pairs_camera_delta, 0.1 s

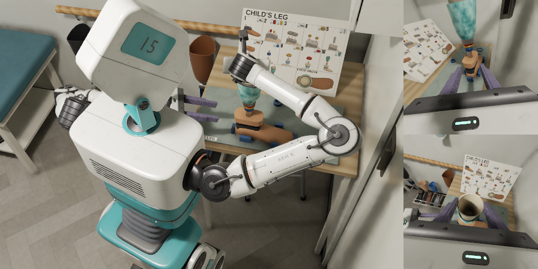R 153 -217 1303, 18 -18 97, 98 10 -17, 77. L 44 -82 1472, 95 14 27, 6 79 -61, 56. Base. Camera 1285, -7 -60 -80

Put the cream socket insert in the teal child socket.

R: position x=+1 y=+3 z=+4 rotation rx=-0.1 ry=+0.0 rz=+0.1 grip=-4 | L: position x=+0 y=+0 z=+0 rotation rx=+0.0 ry=+0.0 rz=+0.1 | base forward=+0 left=+0 turn_left=+0.0
